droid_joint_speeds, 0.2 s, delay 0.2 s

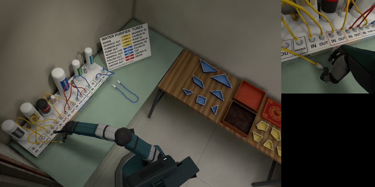R joints -40 35 85 42 74, 519 431 52, -30 50 -81, 79 -34 -51, 15, tips 17 26 106, 17 68 107, 6 44 74. Torso joints 480. Base. Camera -12 351 1580, 32 -33 -89, -56 -82 11

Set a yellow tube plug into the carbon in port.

[-0.02, 0.16, -0.29, 0.28, -0.06, 0.84, 0.000, 0.000, 0.000, 0.000, 0.000, 0.000, 0.000, 0.000, 0.000, 0.000, 0.000, 0.000, 0.00]
